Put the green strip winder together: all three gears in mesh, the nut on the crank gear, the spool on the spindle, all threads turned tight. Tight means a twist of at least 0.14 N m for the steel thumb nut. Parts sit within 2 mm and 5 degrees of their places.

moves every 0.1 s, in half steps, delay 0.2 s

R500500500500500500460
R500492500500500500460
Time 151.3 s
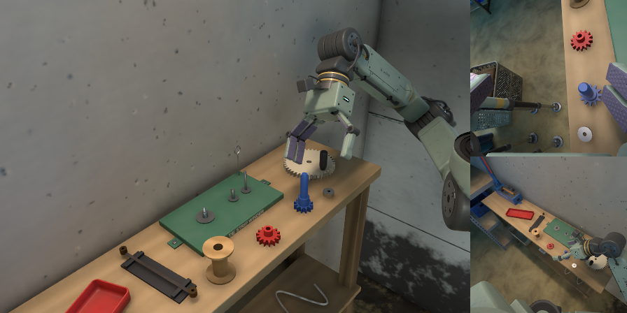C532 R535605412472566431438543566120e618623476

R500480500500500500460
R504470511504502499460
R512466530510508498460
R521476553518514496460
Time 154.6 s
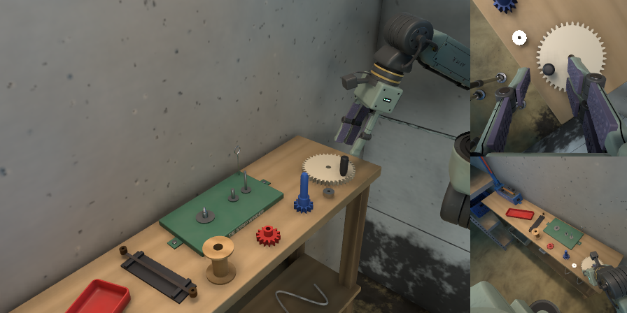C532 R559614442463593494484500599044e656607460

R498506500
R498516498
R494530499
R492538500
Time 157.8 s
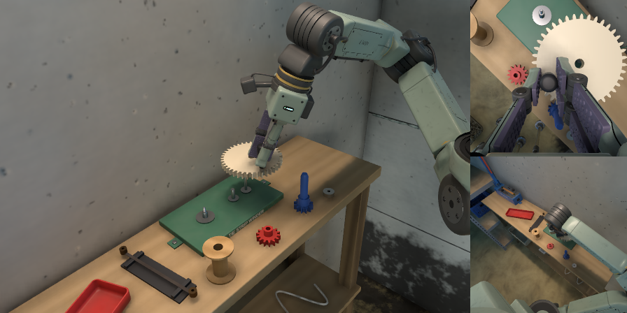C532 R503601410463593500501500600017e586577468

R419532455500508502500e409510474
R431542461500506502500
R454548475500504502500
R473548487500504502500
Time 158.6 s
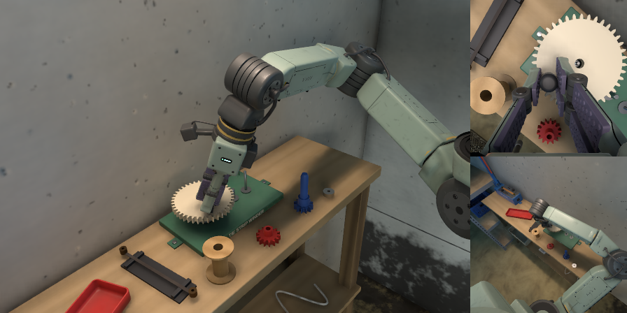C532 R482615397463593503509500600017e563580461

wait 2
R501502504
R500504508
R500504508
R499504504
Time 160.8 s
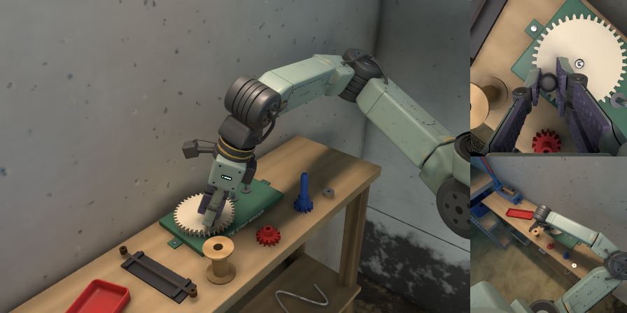C532 R482624398463593504509500600017e564584463

R500500500500500500519
hold
hold
hold
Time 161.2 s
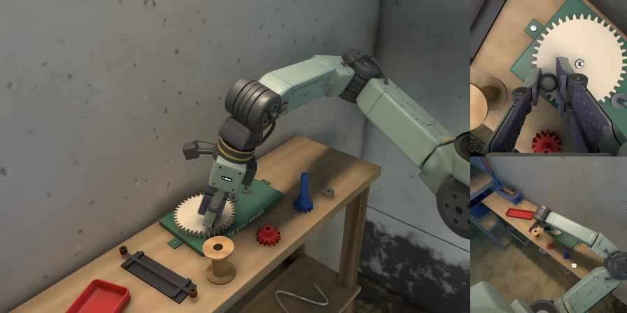C532 R482624398463593504509500600021e564584463

hold
hold
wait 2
R500488500500500500504
R500474500
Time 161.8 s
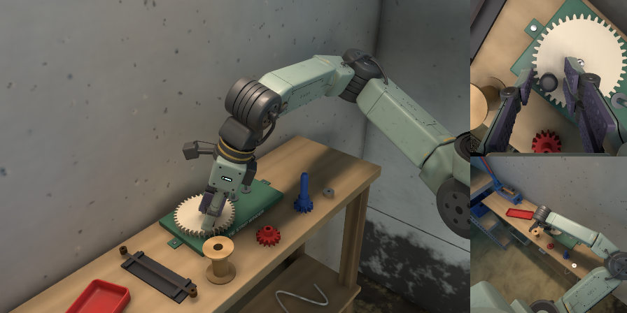C532 R482624398463593504509500600036e564584463

R500450500
R506438499
R536446495499500496500
R567470490499500494500e528488507
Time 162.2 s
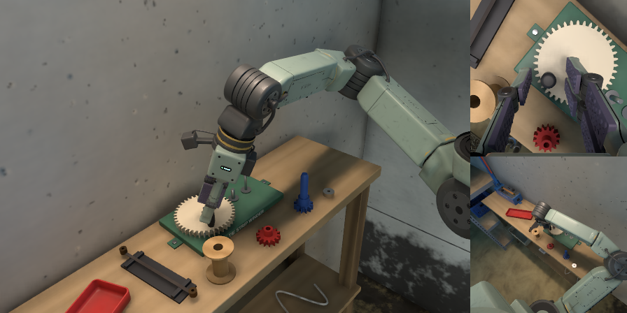C532 R482615398463593504509500600040e564580461

R588500490500500492500e538502517
R592524489500500492500
R584536489498500490500
R571536490498500492500
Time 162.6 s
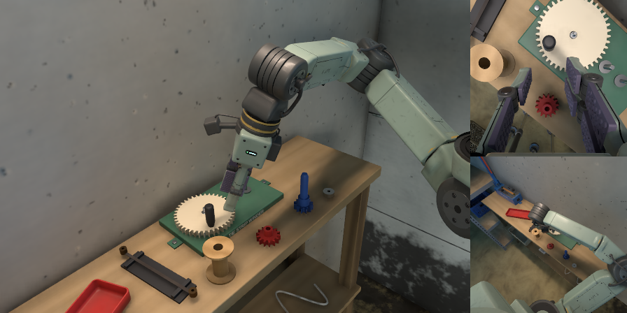C532 R498613397467594504509499600040e571579464

R556538493498500492500
R538536494
R522530498499500494500
R510520498
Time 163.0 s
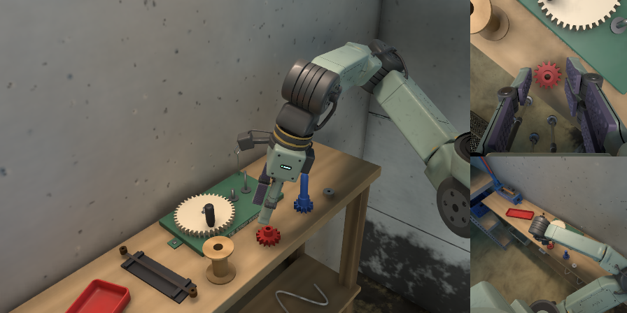C532 R510621395471596503509500600040e577582467

R502510500
R500504500
hold
hold
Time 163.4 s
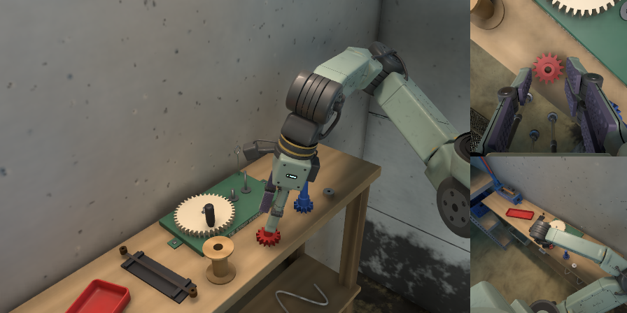C532 R511623395473596503509500600040e577583468

R498508500
R498516498
R498524498
R496524499500500500460
R496520501
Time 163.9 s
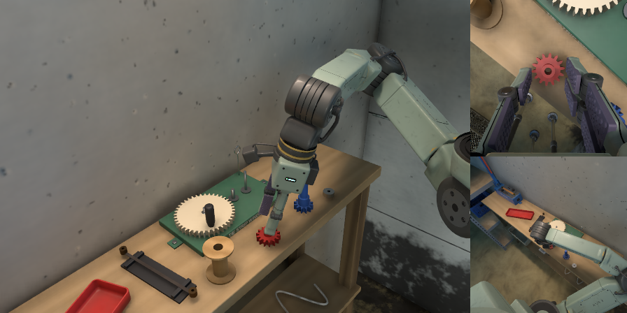C532 R511626395473596503509500600040e577583468

R498514500
hold
R500502500
hold
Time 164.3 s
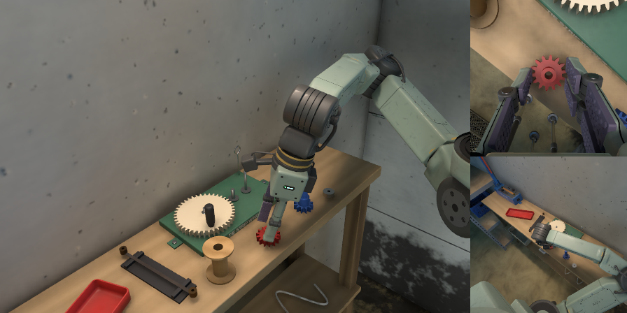C532 R511629395473596503509500600034e576585468

hold
hold
hold
R500488500
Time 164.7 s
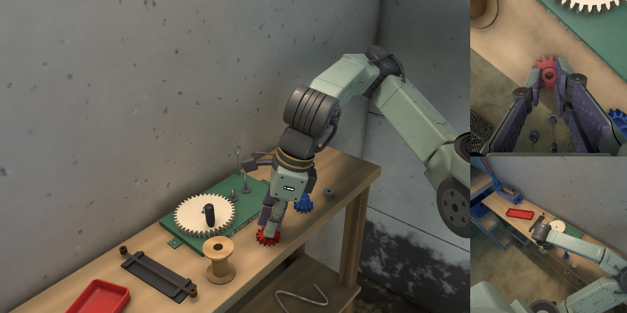C532 R510629395473596503509500600016e576585468

R499474504
R488458521500506500500
R475448540500512500500e508488498
R460452565500518500500e510492500
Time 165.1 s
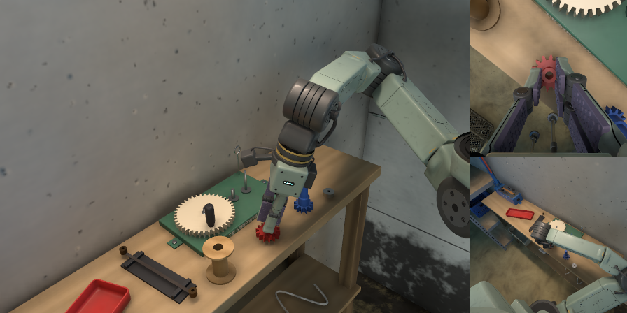C532 R510624397473596503510500599015e577583468

R451464581500522502500e513496502
R452474585502522502500e510496500
R456482576502520502500
R464492564502518500500
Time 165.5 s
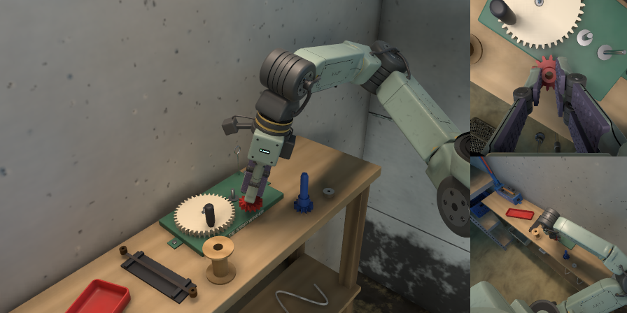C532 R499616413474596507526500597015e579582468

R470500551502514500500
R480508533502508502500
R489512517500506502500
R497510505
